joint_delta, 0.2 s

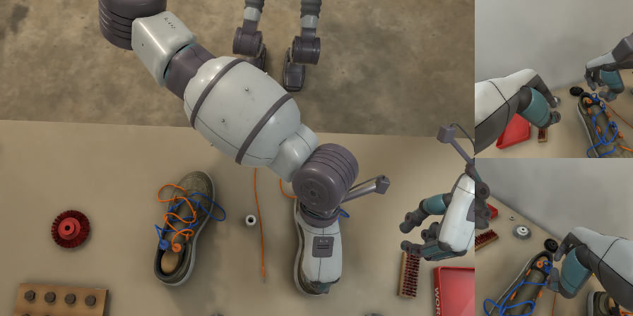R joints 148 9 -102 71 -98 68 -121, 918 141 155, -4 0 -100, 99 11 -4, 9, tips 24 37 134, 26 79 135, 9 54 92. L joints 144 64 -92 101 80 -55 55, 858 303 205, 18 -36 -92, -98 -11 -14, 3, tips 22 -41 153, 24 -75 155, 9 -54 92. Torso joints 241. Base. Camera 980 5 1023, -27 -6 -96, -16 99 -1

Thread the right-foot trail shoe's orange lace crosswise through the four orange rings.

R506499505495506507493501t500500500i500499500m500500501 L500500500500500500500499t500500500i500500500m500500500 B500500500
